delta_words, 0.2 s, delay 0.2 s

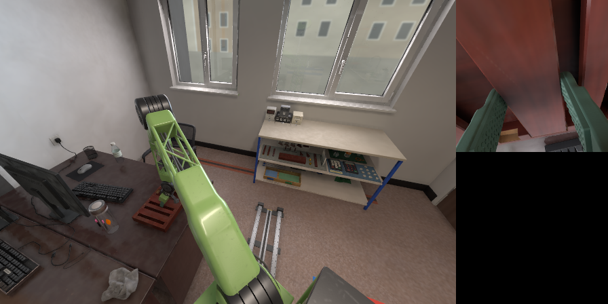R -429 946 744, -39 91 14, -33 0 -94, 55. Base. Camera 979, 0 58 81, 100 0 0

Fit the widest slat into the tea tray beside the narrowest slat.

R up 1 open 15 B500500500
